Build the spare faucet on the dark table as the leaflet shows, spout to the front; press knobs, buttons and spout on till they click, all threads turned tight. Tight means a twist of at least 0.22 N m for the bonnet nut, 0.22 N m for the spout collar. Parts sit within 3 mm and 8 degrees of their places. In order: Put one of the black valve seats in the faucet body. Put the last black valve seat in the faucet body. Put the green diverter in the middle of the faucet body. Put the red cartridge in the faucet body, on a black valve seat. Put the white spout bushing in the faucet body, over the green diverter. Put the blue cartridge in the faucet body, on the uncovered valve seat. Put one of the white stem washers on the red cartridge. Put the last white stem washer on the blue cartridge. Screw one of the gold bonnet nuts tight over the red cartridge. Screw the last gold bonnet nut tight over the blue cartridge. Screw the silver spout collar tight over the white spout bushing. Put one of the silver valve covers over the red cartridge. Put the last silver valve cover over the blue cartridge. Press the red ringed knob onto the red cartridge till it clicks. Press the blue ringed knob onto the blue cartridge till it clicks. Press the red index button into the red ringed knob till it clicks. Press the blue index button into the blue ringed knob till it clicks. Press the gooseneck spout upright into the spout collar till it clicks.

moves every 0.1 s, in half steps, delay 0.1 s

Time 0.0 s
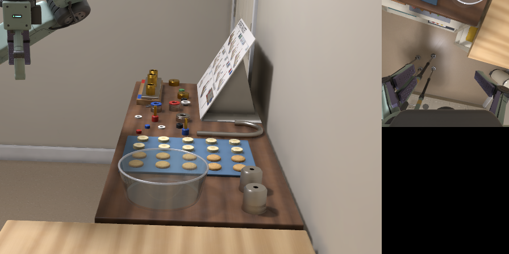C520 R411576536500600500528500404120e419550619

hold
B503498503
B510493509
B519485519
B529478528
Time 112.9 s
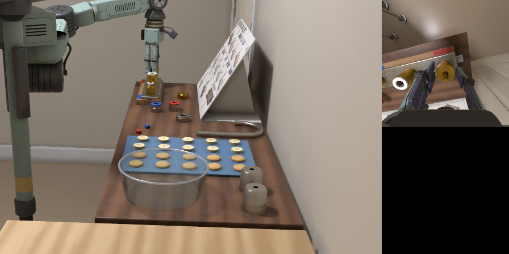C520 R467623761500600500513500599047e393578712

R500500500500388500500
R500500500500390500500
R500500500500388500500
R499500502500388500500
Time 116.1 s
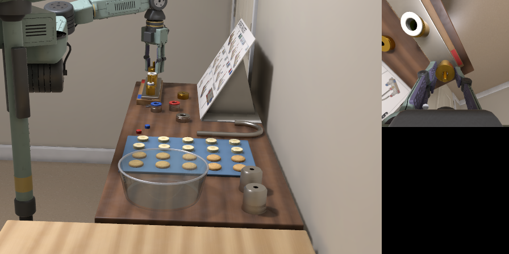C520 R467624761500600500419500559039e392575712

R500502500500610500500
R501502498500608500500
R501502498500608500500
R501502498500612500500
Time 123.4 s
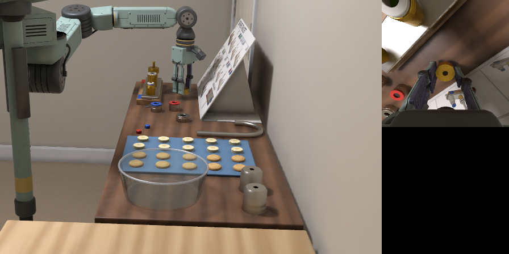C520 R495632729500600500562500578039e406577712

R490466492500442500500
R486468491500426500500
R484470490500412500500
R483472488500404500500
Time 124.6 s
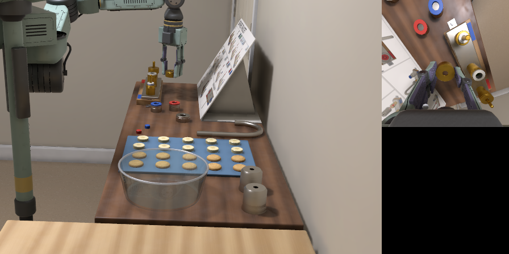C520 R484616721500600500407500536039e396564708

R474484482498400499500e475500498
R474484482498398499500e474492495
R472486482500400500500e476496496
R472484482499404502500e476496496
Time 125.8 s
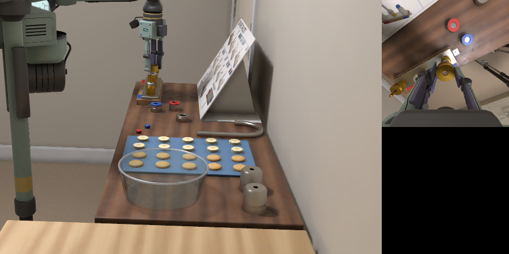C520 R468610711500600500451500413039e379558702

hold
R500500500
hold
hold
hold
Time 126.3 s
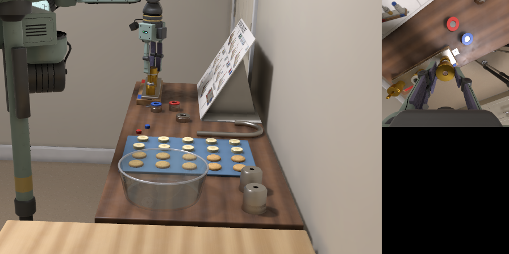C520 R468611711500600500451500413039e378558703

R500502500
R500504500
R500514500
R500524500
R500536500
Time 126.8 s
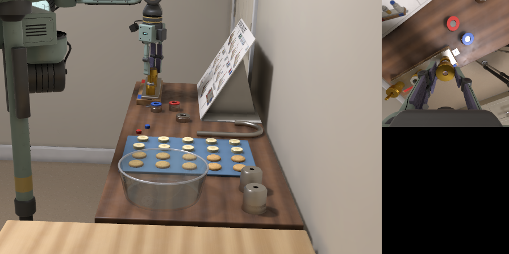C520 R468613711500600500451500413039e378559703

R500540500
R500536500
R500530500
R500516500
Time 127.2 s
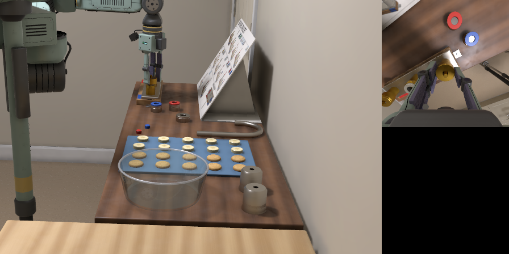C520 R468621711500600500451500413039e378562704

hold
hold
R502504501500514500500
R502504501500536500500
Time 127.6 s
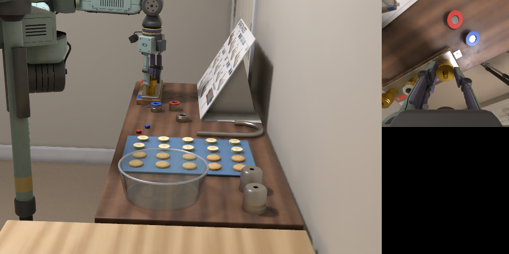C520 R468622711500600500451500413039e378562704

R502504501500568500500e500530513
R502504501500596500500
R502504501500610500500
R500504500500614500500
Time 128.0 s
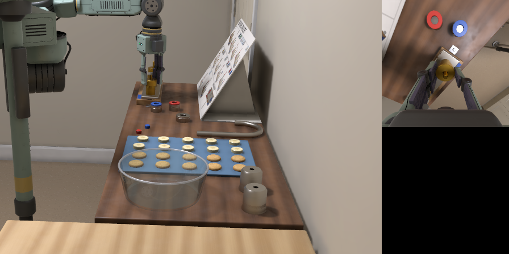C520 R468622711500600500414500449039e378567706

R500504500500616500500
R500504500500616500500e505544515
R500504500500616500500e505532510
R500504500500618500500e501508503
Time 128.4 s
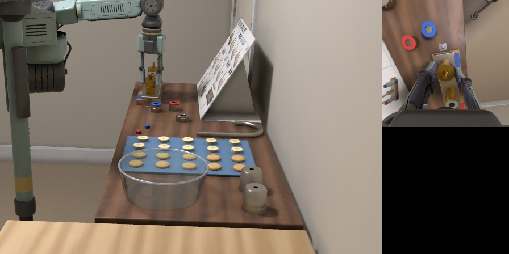C520 R468622711500600500404500527039e378575709

R500504500500614500500
R500504500500614500500e501510503
R500504500500616500500e498500499
R500504500500616500500
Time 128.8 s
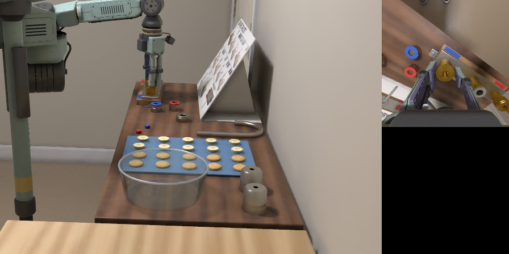C520 R468622711500600500453500588039e379577710

R500504500500614500500e500500500
R500504500500614500500e499494497
R500504500500616500500
R500502500500616500500e501494498
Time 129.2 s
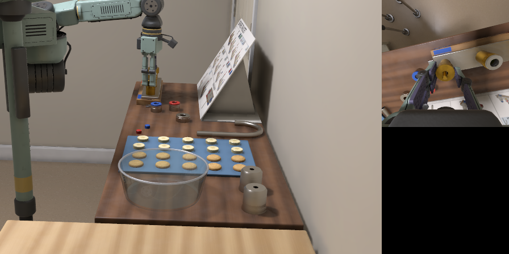C520 R468622711500600500530500595039e379576710

R500502500500616500500
R500502500500614500500
R500502500500614500500e500500500
R500502500500614500500e499490497
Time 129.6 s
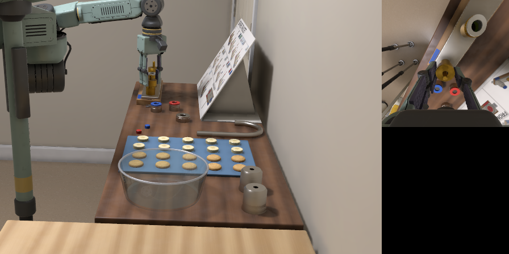C520 R468622710500600500590500544039e379578710

R500502500502614501500e500498500
R500502500500616500500e500500500
R500502500500614500500
R500502500500614500500e501496498
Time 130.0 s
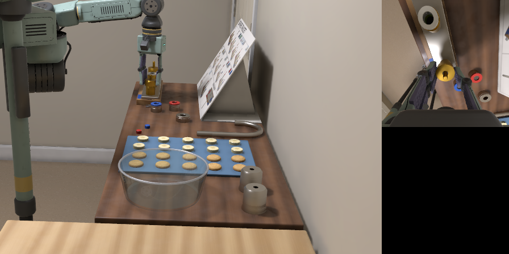C520 R468622710500600500597500475039e379577710

R500502500500614500500e499492497
R502502501500604500500
R502502501500568500500
hold
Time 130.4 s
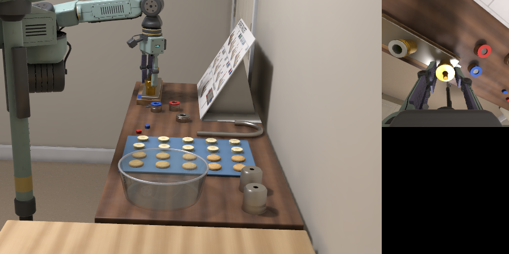C520 R468622710500600500545500410039e379577710

hold
hold
R502502501500498500510
R502502501500496500508
R502502501500492500500
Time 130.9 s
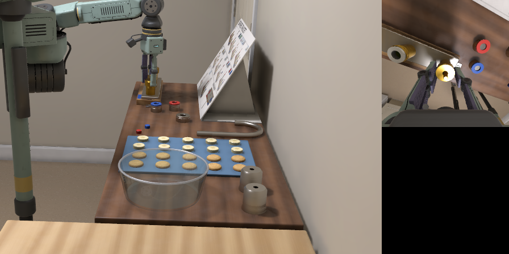C520 R468622710500600500539500408040e379578710

R500498500500480500500
R498498499500446500500
R500500500500410500500
R500500500500394500500
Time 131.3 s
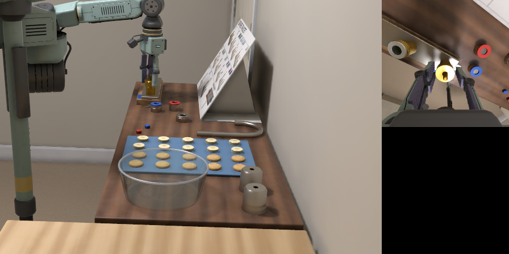C520 R468622711500600500556500417047e379576710

R499500502500388500500e495458485
R500500500500390500500
R500500500500390500500
R500498500500388500500e499490496
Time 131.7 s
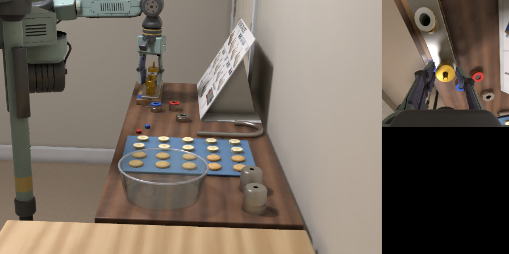C520 R468622711500600500598500479047e378569707

R499500502500388500500e499496497
R500500500500386500500e499504502
R500500500500390500500e499502502
R501500498500390500500e498498499
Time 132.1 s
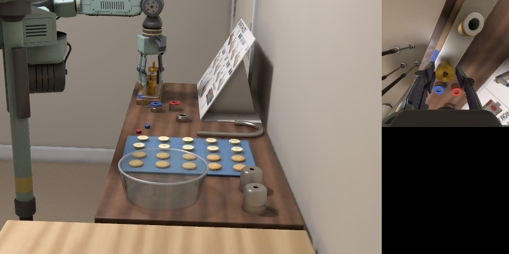C520 R468622711500600500583500556047e378567706

R500502500500390500500e500502500
R500500500502388501500e499494497
R500500500500386500500e499506502
R500500500500390500500e498500499
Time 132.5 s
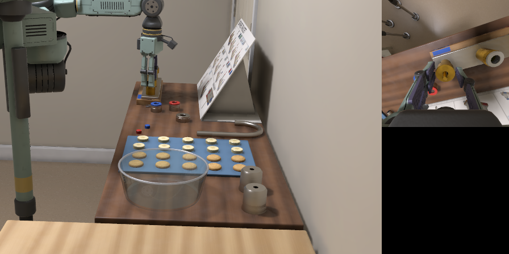C520 R468622711500600500519500598047e378567706

R500500500500388500500e499504502
R500498500502388501500e500500500
R500500500500388500500e498498499
R500500500500388500500e500502500
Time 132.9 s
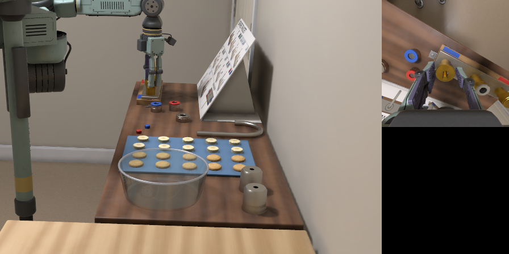C520 R468622711500600500444500583047e378567706

R500500500500388500500
R500500500500388500500e499506502
R500500500500388500500e497502501
R500500500500390500500e499508504
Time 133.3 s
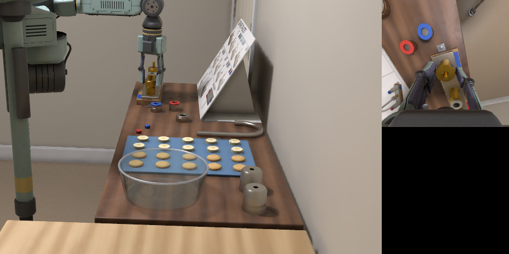C520 R468622711500600500402500517047e378566706

R500500500500390500500e500500500
R500500500500388500500e499496497
R500500500500394500482e499504502
R500500500500434500500
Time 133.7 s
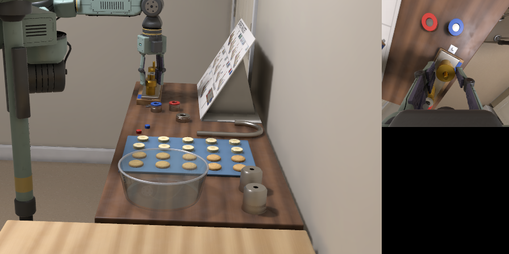C520 R468622711500600500418500442047e378567706

hold
hold
R500500500500506500500
R500502500500518500500
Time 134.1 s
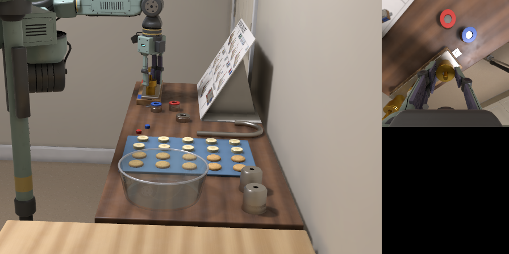C520 R468622711500600500438500421039e378567707

R500504500500536500500
R500504500500566500500
R500504500500594500500e502540513
R500504500500610500500
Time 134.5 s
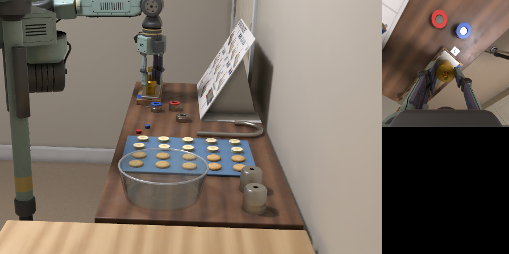C520 R468622711500600500421500439039e378569707

R500504500500610500500
R500504500500610500500
R500504500500610500500e500500500
R500504500500610500500
